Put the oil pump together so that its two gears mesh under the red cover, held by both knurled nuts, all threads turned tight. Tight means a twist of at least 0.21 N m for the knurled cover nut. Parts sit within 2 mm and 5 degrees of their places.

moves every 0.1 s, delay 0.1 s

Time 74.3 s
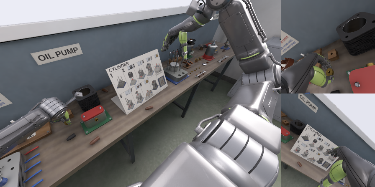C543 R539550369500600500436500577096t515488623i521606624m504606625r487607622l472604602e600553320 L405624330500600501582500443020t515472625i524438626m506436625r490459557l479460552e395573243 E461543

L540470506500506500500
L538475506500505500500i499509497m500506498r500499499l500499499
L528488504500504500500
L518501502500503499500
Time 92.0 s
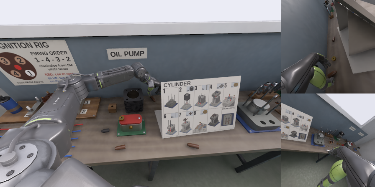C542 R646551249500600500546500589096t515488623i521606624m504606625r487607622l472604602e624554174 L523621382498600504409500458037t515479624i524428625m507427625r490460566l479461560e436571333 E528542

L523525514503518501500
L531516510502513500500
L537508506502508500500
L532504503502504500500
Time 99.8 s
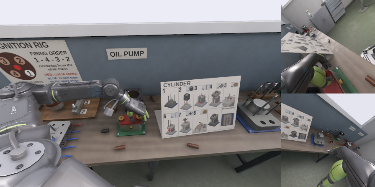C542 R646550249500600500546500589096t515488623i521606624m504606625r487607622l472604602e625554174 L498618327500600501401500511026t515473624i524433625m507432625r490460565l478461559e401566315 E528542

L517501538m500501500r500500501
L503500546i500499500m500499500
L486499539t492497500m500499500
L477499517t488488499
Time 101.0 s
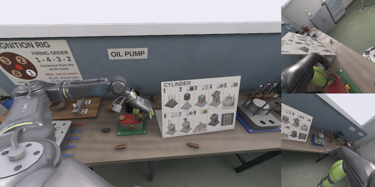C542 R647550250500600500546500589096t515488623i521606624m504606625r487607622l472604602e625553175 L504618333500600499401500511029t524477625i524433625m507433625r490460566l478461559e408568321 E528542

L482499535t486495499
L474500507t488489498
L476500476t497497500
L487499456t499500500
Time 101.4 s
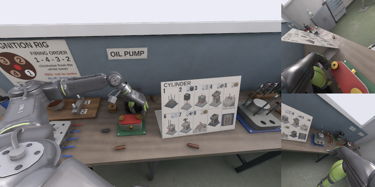C542 R646551249500600500546500589096t515488623i521606624m504606625r487607622l472604602e625553174 L496618342500600500401500511026t514473624i523432626m506433625r490460566l478461559e405567318 E528542

L503500451i501506499
L514501465t501501500i501512498
L523499500i500503499m500506498
L523500530m500501500e528507521
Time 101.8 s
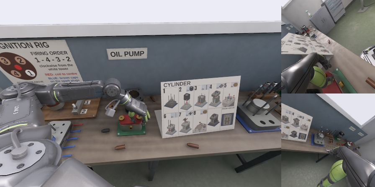C542 R646550249500600501546499589096t515488623i521606624m504606625r487607622l472604602e625554175 L500618328500600501401500511026t515474624i524434625m506432625r490460566l478461559e402567316 E528542

L509500544i500499500
L492499545
L480499529t481492500
L473501497t492493499
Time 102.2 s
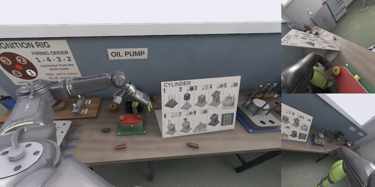C542 R647550250500600500546500589096t515488623i521606624m504606625r487607622l472604602e625553175 L501618344500600500401500511029t517477625i524433625m506433626r490460566l478461559e409568322 E528542

L479499469t499498500
L491499453
L506501453
L518501473i500508499m501509498
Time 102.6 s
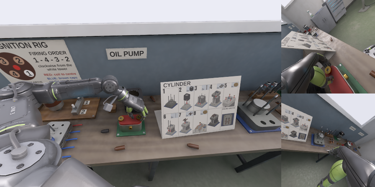C542 R646551249500600500546500589096t515488623i521606624m504606625r487607622l472604602e624554173 L496618330500600501401500510031t514473625i524430626m506426627r490460566l478461559e400566314 E528542

L524499509i500502500
L520500536i500500501m500501499
L504500544i500499500e515500511
L488499543t491497499m500499500
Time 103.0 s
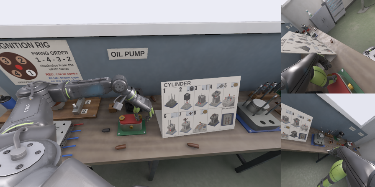C542 R647550250500600500546500589096t515488623i521606624m504606625r487607622l472604602e625553175 L504618336499600499401500511030t530478625i524433626m506433625r490460566l478461559e409570321 E528542

L477498521t482491499
L473501487
L482499464t498499500
L496500451
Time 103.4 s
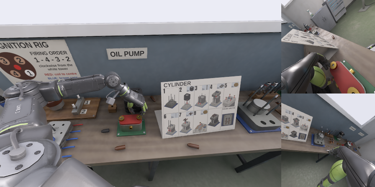C542 R646551249500600500546500589096t515488623i521606624m504606625r487607622l472604602e624553173 L495618340501600502400501510030t514473624i522425626m506433625r490460566l478461559e403567316 E528542

L510501459t501500500i501514498
L520500483499501501500i500506499m501509498
L523499517i500501500m500502499
L517500541
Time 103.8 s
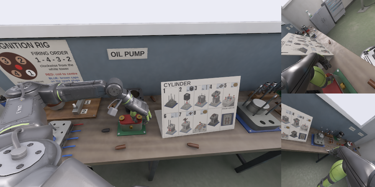C542 R646550250500600501546499589096t515488623i521606624m504606625r487607622l472604602e625554175 L502618330500600501401500511025t515473624i524434625m506433625r490460566l478461559e404567318 E528542

L500500544
L484499539t488496500i500499500
L475499517
L474501481t492496499
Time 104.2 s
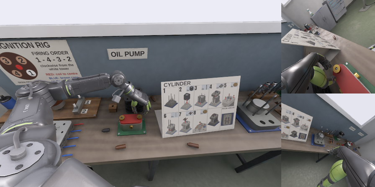C542 R646550250500600500546500589096t515488623i521606624m504606625r487607622l472604602e625553175 L499618344500600500401500510028t519476625i524433625m506433625r490460566l478461559e408569321 E528542

L486499460t496499499
L501500449t498500500
L514501457i503513498e507501506
L524501473i501514498
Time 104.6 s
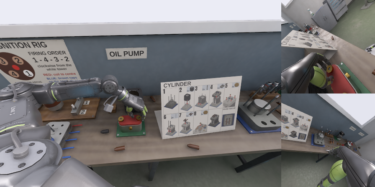C542 R646550249500600499546500589096t515488623i521606624m504606625r487607622l472604602e624554172 L497618331501600502400501508031t514474624i524428626m502428626r490460566l478461559e400566312 E528542

L522497518i500504500m502503500
L513500543i500499501
L495500545
L480501537t486498500i500498500
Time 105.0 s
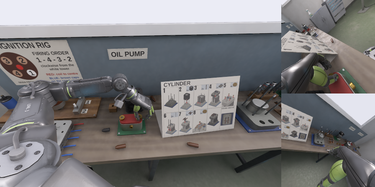C542 R647551250500600501546499589096t515488623i521606624m504606625r487607622l472604602e625554176 L504618338499600498401499511027t537475623i524434625m507433625r490460566l478461559e409569323 E528542

L472501513t477502502
L476506479t483501500
L497499476t494500500
L514501478t498500500i502506499
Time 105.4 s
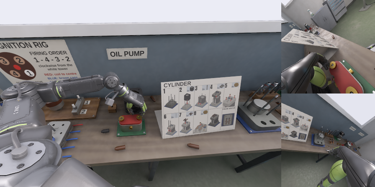C542 R646551249500600500546500589096t515488623i521606624m504606625r487607622l472604602e625553173 L495618339501600502400501509030t515474624i520426626m507433626r490460566l478461559e402567314 E528542

L513500485i503510499
L505498496
Li500501500
Lt502498500i500499500
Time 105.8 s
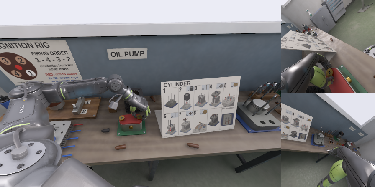C542 R646550249500600500546500589096t515488623i521606624m504606625r487607622l472604602e625554175 L500618336500600500401500511027t514476625i524435625m507433626r490460566l478461559e405568319 E528542

Lt501497500
Li500499500
hold
L501499499t500496499
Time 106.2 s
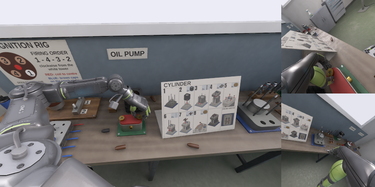C542 R646551249500600500546500589096t515488623i521606624m504606625r487607622l472604602e625554174 L500618336500600500401500511028t515475625i524433625m507433626r490460566l478461559e405568318 E528542

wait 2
Lt500495499
Lt500494499
Lt500497500i500505500m500506500
L501500499500501500500t500498500
L501501499500502500500i500505500m500506500
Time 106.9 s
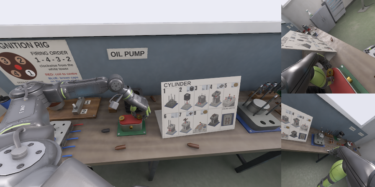C542 R647550249500600500546500589096t515488623i521606624m504606625r487607622l472604602e625554174 L500618336500600500401500511027t515476625i524434625m507434626r490460566l478461559e406569318 E528542

L500500499500502499500t500493499i500501500m500502499
L500500499500503499500t501477494i499507497m499508496r500500498l501500499
L500500499500505500500t503463486i497514494m499514492r500500497l501500497
L501500499500509500500t505457481i497517493m499518491
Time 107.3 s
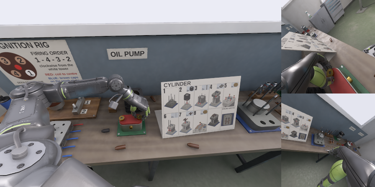C542 R646550249500600500546500589096t515488623i521606624m504606625r487607622l472604602e625554174 L500619336500600500401500514022t515476625i524439625m506439625r490460566l478461559e406569318 E528542

L501499499500515500500m499517491r500500497l501500497
L501499499500519500500i498518493m498518491r500500497l501500498e511501508
L501499498499520499500t503460482i497518493m498517492l501500498
L501499498499519499500t501462484i497517494m501514494r500500497l500500498
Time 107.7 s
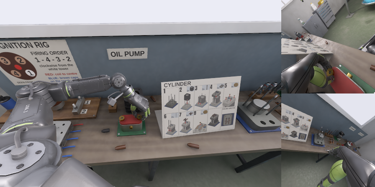C542 R647550249500600500546500589096t515488623i521606624m504606625r487607622l472604602e625554174 L500619336500600500406499534019t517474625i524439625m505441624r491460562l479461556e409570321 E528542

L501499498500519500500t499466486i497516494m503511495l500500498
L501499498500520500500t497468487i498515494m501511494r499500497l500500498
L500499497500520500500t494470489i498513495m499509495l500499498
L499499497500517499500t491472490i498512495m500507496r499499498
